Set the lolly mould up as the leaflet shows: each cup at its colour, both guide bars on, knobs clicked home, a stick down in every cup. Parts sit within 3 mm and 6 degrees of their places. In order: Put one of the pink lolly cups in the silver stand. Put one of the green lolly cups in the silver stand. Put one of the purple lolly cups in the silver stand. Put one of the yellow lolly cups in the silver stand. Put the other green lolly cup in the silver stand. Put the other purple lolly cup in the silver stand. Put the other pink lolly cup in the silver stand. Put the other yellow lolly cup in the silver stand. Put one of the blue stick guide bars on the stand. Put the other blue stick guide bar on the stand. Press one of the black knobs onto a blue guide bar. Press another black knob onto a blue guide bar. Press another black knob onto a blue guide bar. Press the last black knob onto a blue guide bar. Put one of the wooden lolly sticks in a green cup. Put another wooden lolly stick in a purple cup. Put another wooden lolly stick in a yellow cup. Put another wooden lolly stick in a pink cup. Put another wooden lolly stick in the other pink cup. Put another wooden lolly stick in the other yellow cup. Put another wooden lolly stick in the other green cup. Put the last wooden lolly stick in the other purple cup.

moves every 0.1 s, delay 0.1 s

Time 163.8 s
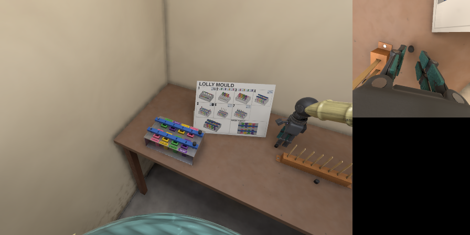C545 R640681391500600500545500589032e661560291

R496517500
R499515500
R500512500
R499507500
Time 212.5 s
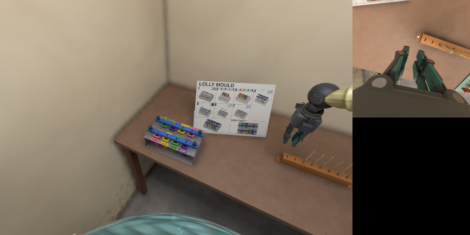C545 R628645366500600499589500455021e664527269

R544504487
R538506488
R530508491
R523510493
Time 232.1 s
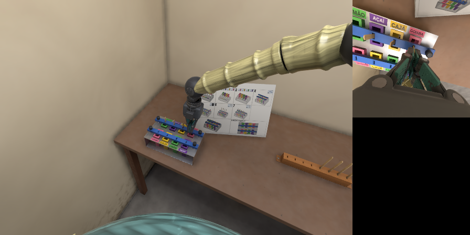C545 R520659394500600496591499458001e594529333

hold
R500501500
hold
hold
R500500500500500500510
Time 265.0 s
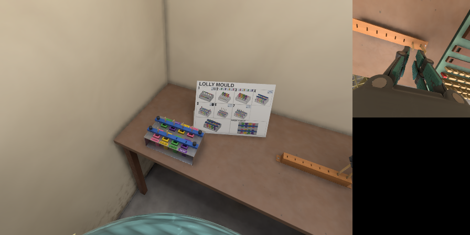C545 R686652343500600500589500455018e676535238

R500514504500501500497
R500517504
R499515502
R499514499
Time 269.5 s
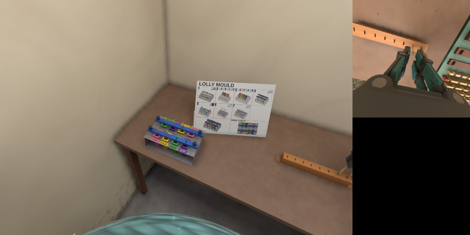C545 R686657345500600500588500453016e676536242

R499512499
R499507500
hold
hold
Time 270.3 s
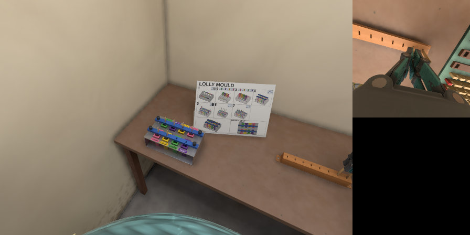C545 R686663345500600500588500453001e676538245

hold
hold
R499493501
R499485501
R499476501
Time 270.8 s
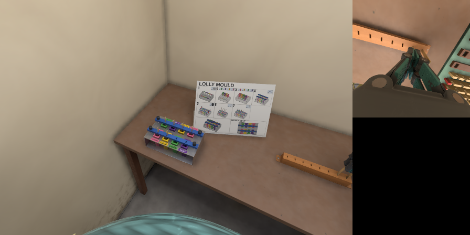C545 R686662345500600500588499453001e676538245

R498470501
R496470501
R492473501
R478476504
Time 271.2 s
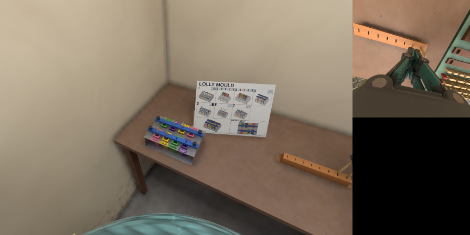C545 R686651345500600500588500453001e676534240

R462478508
R451482510
R447486511500499500500
R447489511
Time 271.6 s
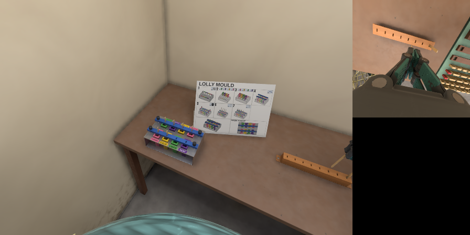C545 R668641349501600500588500453001e672525243

R449491510
R448492510
R447492510
R447492510500499500500
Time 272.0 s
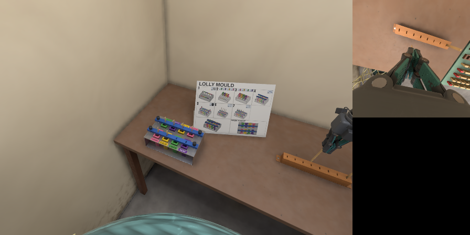C545 R645637353501600500589500454001e666517252

R448493510
R448493510
R447493510
R447492511501499500500
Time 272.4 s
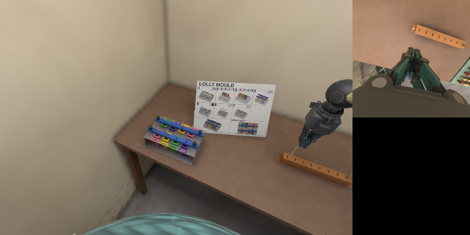C545 R622634357501600500589499454001e658511264

R448492510
R448492510
R448493510
R448493511
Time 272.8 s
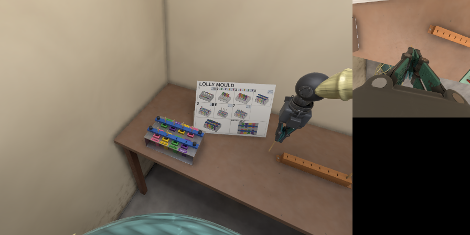C545 R602631361502600501589499455001e650506274

R448493510
R448493510501499501500
R448492510
R448493510
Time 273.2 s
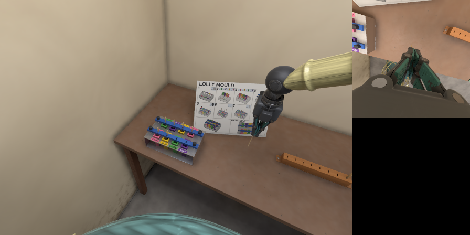C545 R576628367502600502590499456001e634500289

R448493510500500500500
R447493510
R447492510
R448493510
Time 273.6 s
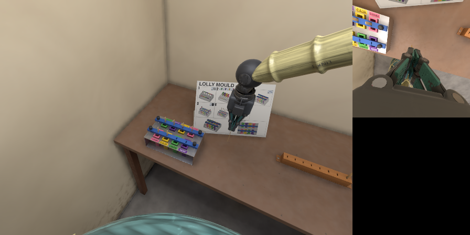C545 R556625370502600502590499456001e622497297

R449493510501499501500
R448494510
R448496510e460498521
R450501510500499500500
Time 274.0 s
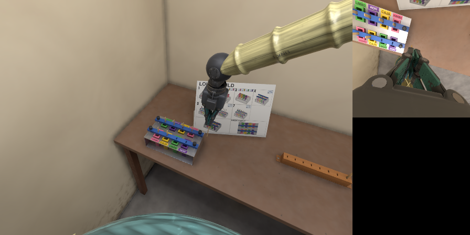C545 R530622375502600502590499457001e602496310

R452505509
R459510508
R465512507
R471513506501500500500
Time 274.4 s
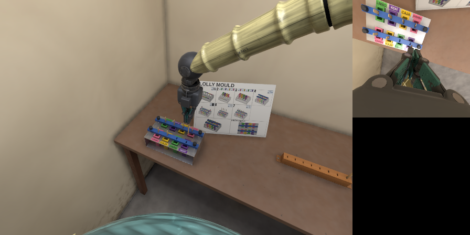C545 R511625379502600502590499457001e587499318

R476514504
R483514503
R490513502
R496510501
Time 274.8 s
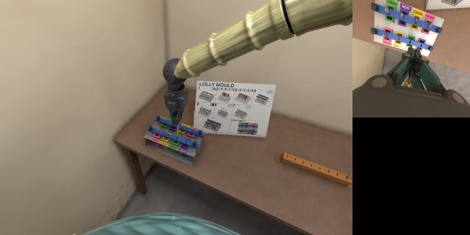C545 R501631381503600503591499457001e579503323

R498507500
R499504500
hold
hold
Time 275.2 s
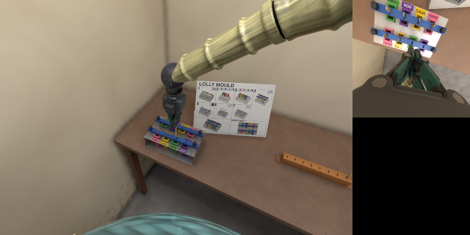C545 R500634381502600503591499458001e578504324

hold
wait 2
R501500499
hold
hold
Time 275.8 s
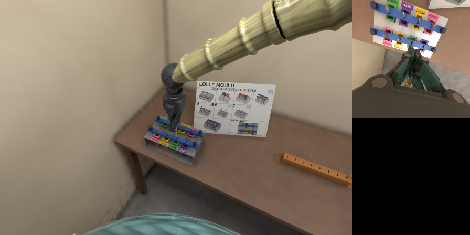C545 R501634381502600503591499457001e578504324

hold
hold
R501501501502500500500
R502503502504500500500
R501506501
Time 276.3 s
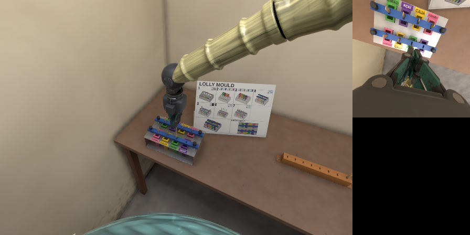C545 R501634381502600504590500457001e578503324

R500509500501500500500
R500511500
R500512500
R500519500
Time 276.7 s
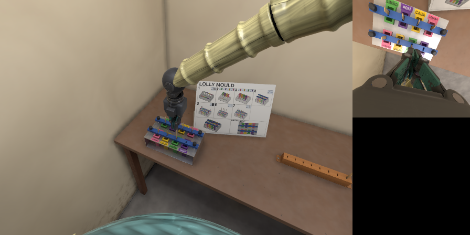C545 R501639382502600506590501457001e576505325

R499526500
R499532500
R500533500e486514510
R500529500e486512509
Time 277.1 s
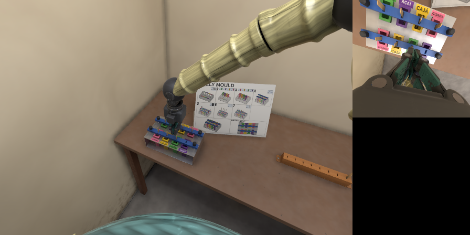C545 R501649382502600506591501457001e574510329

R500524499e490511508
R500518499501500500500e494510506
R501513500
R500506500
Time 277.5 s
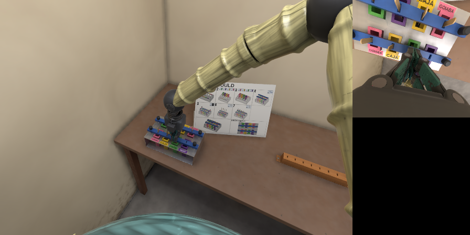C545 R501660382502600507591501458001e569515332

hold
hold
hold
R500500500500500500510
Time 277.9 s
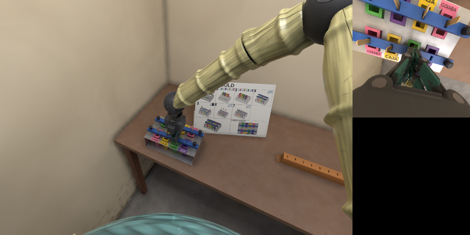C545 R501661382502600507591501458001e569516333

R500500500500500500509
hold
hold
R500493500
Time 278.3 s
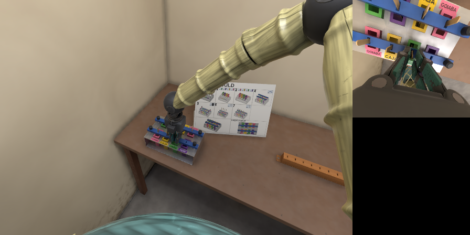C545 R501661382502600507591501457015e569516333

R500482500
R503472499
R509467497
R521470495
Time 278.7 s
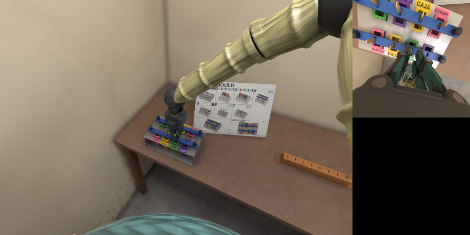C545 R503650381502600507590501457015e574509328

R538479492499500500500
R550489489e539486481
R554495488
R553498488499501500500
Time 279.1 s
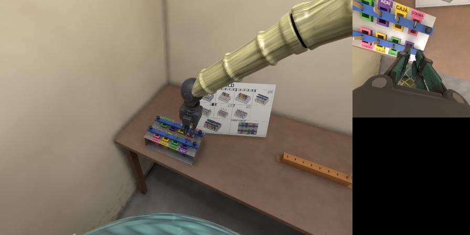C545 R519644378502600507590501457015e585504322

R552499488
R553500488
R553500488499500500500
R553500488499500500503
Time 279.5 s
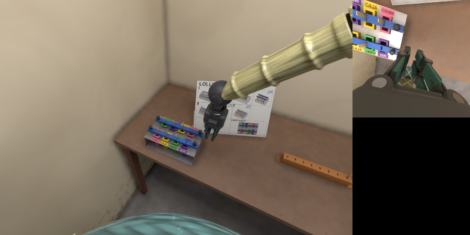C545 R546644372501600506590501457015e609502311

R553501488
R553501488499500499500e534500475
R553500488e533500474
R553500488499501500500e535502472
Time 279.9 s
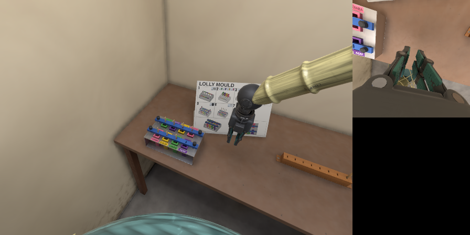C545 R570644366501600505590501457018e625502299

R553500488e535504470
R553501488
R553501488499500499500
R553500488
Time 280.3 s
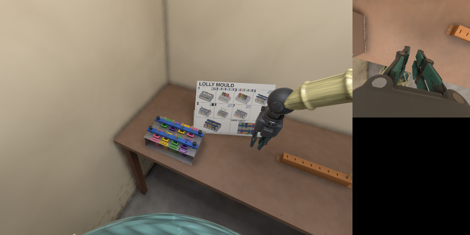C545 R590645362501600504590501456018e637504288

R552500488
R552500488499501500503
R553500488
R553500488
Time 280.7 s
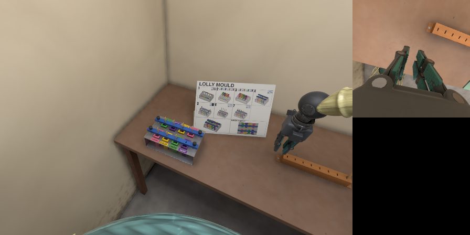C545 R614645356500600503590501456021e651508274

R553500488
R552500488499500499500
R552500488
R552501489
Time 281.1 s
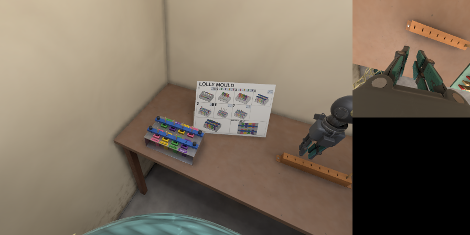C545 R640645350500600502590501456021e664515255

R553501488499501500500
R553501488
R553500488
R552501488499500499500
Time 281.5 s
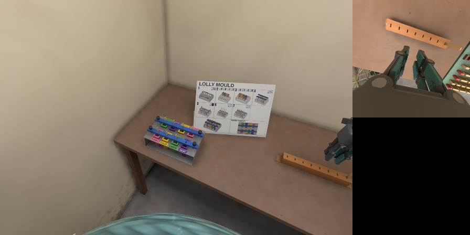C545 R664645345499600501589501455021e671522243

R551502488
R547504490
R542506491
R534508492
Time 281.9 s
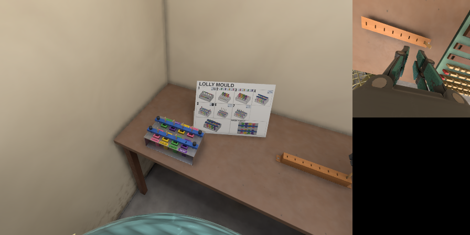C545 R685647340500600501589501455021e675529236

R525510494
R515510497
R507508499
R502505499
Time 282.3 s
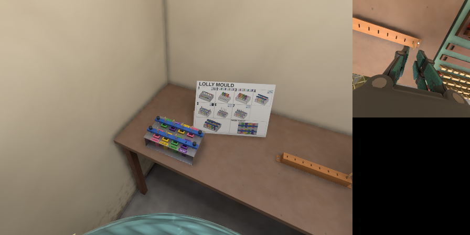C545 R693651338500600500589500455021e676532236

R500502500499501500500
hold
hold
hold
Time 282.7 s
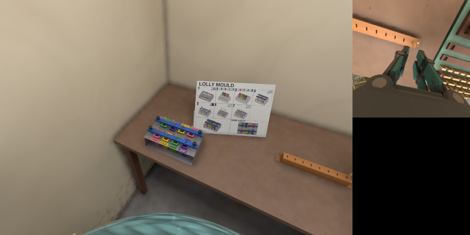C545 R694653338500600499589500454021e676533237

hold
hold
R499499500
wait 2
R499506502500500500496
R500514505501500500495
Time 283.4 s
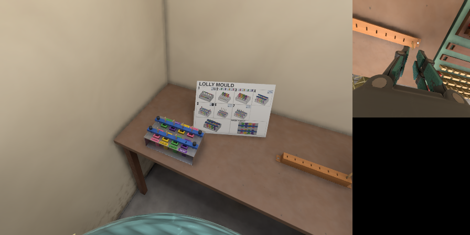C545 R694653338500600500589500454021e676533237

R500517504
R500516501
R499513500
R498511500
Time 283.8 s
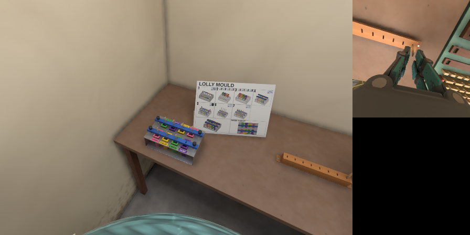C545 R694661340499600500589501454016e676536241

R499507500500500499500
hold
hold
R499499500500500500484
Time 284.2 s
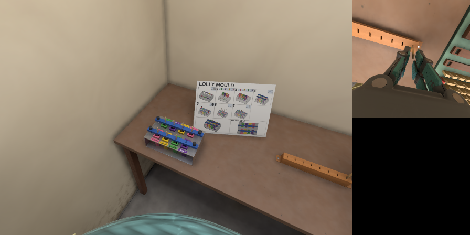C545 R694663340500600500589500454016e677537241

R499499500
hold
hold
hold
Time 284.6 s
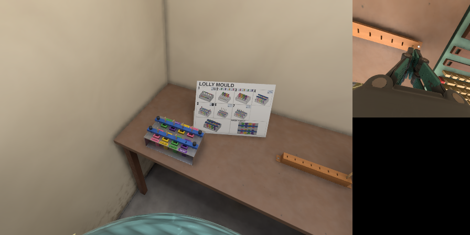C545 R694663340500600500589500454001e677537241

hold
R499493500
R499485500e498492497
R499476501
R499470501
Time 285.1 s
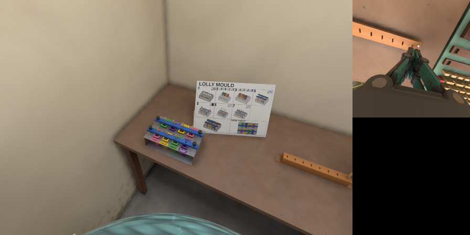C545 R694660339500600500589500454001e676535240

R497471501
R492474502
R478476505
R463478508
